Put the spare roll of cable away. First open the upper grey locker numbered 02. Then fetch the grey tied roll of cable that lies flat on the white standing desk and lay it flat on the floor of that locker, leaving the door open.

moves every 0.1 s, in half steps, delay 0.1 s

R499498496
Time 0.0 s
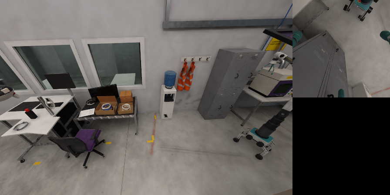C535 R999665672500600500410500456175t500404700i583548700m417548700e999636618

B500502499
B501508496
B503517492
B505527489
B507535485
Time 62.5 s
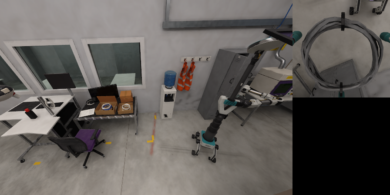C535 R908776603500600500437500578175t500404698i581549699m415550697e941708519

Rt497531507 B504491499
Rt497531507
Rt497531507
Rt497532507
Rt497532507
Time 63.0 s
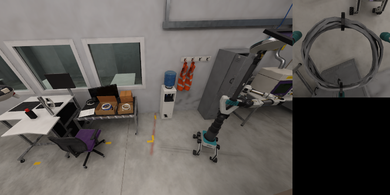C535 R913775603500600500438500578175t500404698i581549699m415550697e945708519

Rt497531507
Rt497531507
Rt497532507
Rt497532507
Rt497532507
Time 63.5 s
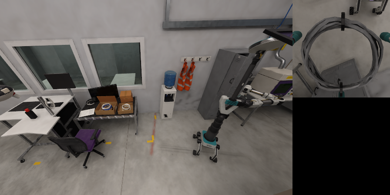C535 R913775603500600500438500578175t500404698i581549699m415550697e945708518

Rt496531507
Rt496531507
Rt496532507
Rt496532507
Rt496532507 B502498501
Rt496531507 B505492505
Rt496532507 B510484510
Rt496532507 B516477514
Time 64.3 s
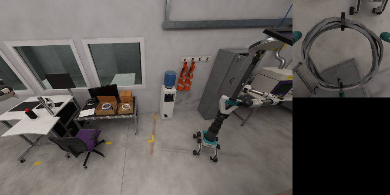C535 R914775605501600500437500577175t500404698i581549699m415550697e947708519

Rt496532507 B521470518
Rt496532507 B525464522
Rt496532507 B529459526
Rt496532507 B533455529
Rt496532507 B536452531
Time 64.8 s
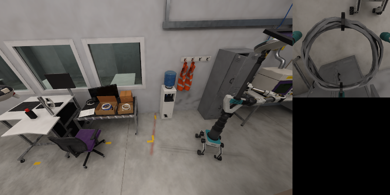C535 R931775619500600500431500572175t500404698i581549699m415550697e968709534

Rt496532507 B539449533
Rt496532507 B541446535
Rt496532507 B541444536
Rt496532507 B541444536
Rt496532507 B541444535
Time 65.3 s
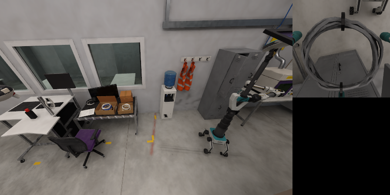C535 R953775647500600500422500563175t500404698i581549699m415550697e999708567

Rt496532507 B540445535
Rt496532507 B538448533
Rt496532507 B536452531
Rt496532507 B533455529
Rt496532507 B529460526
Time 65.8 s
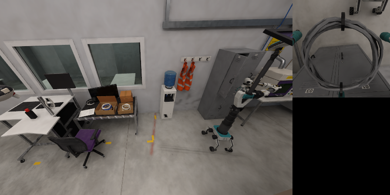C535 R972776675500600500415500552175t500404698i581549699m415550697e999708603

Rt496532507 B525465522
Rt496532507 B521471518
Rt496532507 B516478514
Rt496532507 B511485510
Rt496532507 B505492505
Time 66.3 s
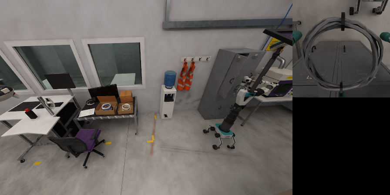C535 R981776692500600500411500546175t500404698i581549699m415550697e999708627

Rt496532507i433474505
Rt496532507
Rt496532507
Rt496532507
Rt496532507
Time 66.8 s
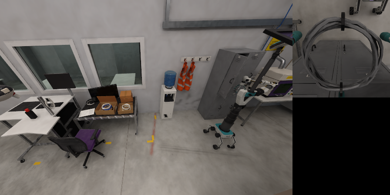C535 R980775693500600500411500545175t500404698i581549699m415550697e999708630

Rt496532507
Rt496532507
Rt496532507
Rt496532507
Rt496532507
Rt496532507
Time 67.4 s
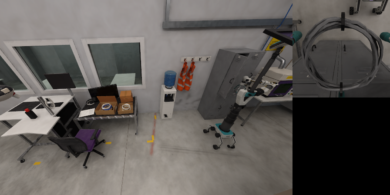C535 R981775693500600500411500546175t500404698i581549699m415550697e999708629

Rt496532507
R494498499t496532507
R475506507t496532507
R451514518t496532507
R425524532t496532507
R408532540t496532507
R397536543t496532507
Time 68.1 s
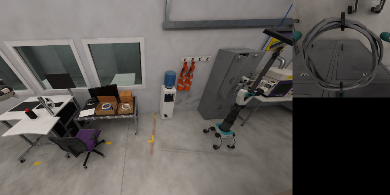C535 R973779697500600500411501546175t500404698i581549699m415550697e999707636

R397538545t496532507e442490589
R400536553t496532507e438492587
R413534565t496532507e437498580
R439528583t496532507e440506571
R465524598t496532507e446510559
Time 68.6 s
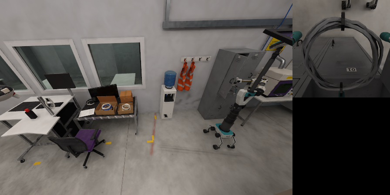C535 R952788709501600499411501546175t500404698i581549699m415550697e999704657

R485518611t496532507e449510552
R493516614t496532507e447512549
R495514614502498500500t496532507e445514547
R493514612t496532507e439512548
R491510610t496532507
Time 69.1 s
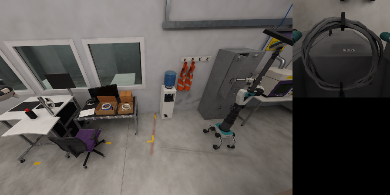C535 R948793734500600499411501545175t500404698i581549699m415550697e999706670

R492510606t496532507
R494508606t496532507
R494508604t496532507
R495508600t496532507
R494512592t496532507e408526540
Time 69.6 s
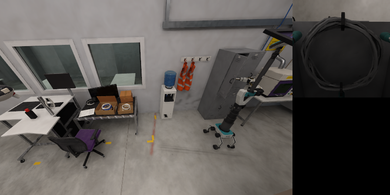C535 R947796758500600499411500545175t500404698i581549699m415550697e998710680

R494520572t496532507e419526532
R495528550t496532507e437526522
R498532528t496532507
R500530514t496532507
R499528504t496532507
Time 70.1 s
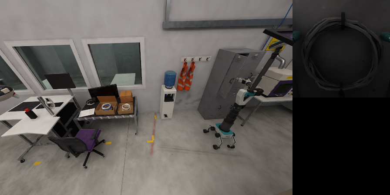C535 R946802772500600499411500545175t500404698i581549699m415550697e982716687

R498524500t496532507
Rt496532507
Rt496532507
Rt496532507
Rt496532507
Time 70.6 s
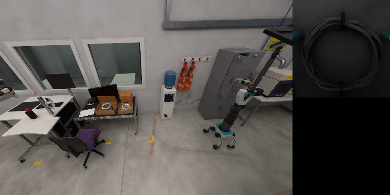C535 R946805772500600500411500545175t500404698i581549699m415550697e980718687

R499502496t496532507
R499504496t497524506i451478507m557473508
Rt499508502i483494505m519491506
Rt500499500i500501500m499500500
Ri500501500m499501499
Rt500499501i500501501m499500500
Rt500499501i501501501m500500499
Rt500495499i504502498m497502497
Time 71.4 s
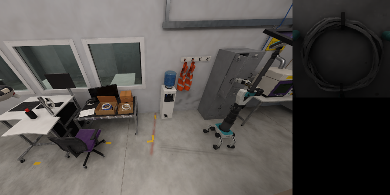C535 R946806772500600500411500545175t500401697i584551698m411552696e980719687

Rt500489494i509504494m490505492
Rt500488493i511504492m486507489
Rt500494495i507503494m492504493
Rt500500499i503501498m499501499
Rm503499503
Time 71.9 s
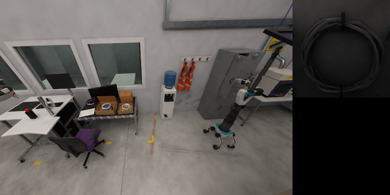C535 R946806772500600500411500545175t500388690i595556691m399558685e980719687

Rm504498504
Rm504498504
hold
hold
hold
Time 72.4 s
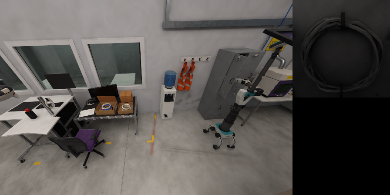C535 R946806772500600500411500545175t500389691i596556691m404556690e980719687

hold
R496494497
R496476497
R497456496
R499440494
R500434488
R500436472e530464490
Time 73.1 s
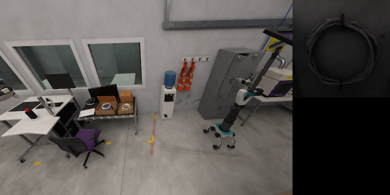C535 R946799772500600500411500545175t500389691i596556691m404556691e981716687

R500438452e551458479
R502444428e571458469
R502448409e582462460
R502458391e589468453
R504464381
